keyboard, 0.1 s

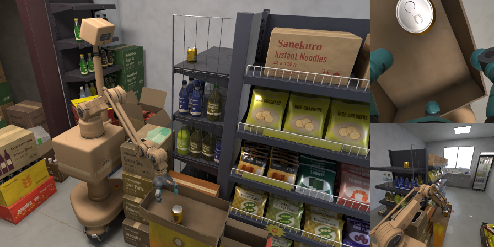R -82 942 997, 16 97 -20, -98 13 -17, 96, tips 0 -59 119, 51 29 119, -51 29 120. Camera 1677, 1 46 89, 100 -3 0

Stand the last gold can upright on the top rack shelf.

> d11 s6 k2 e3 l1
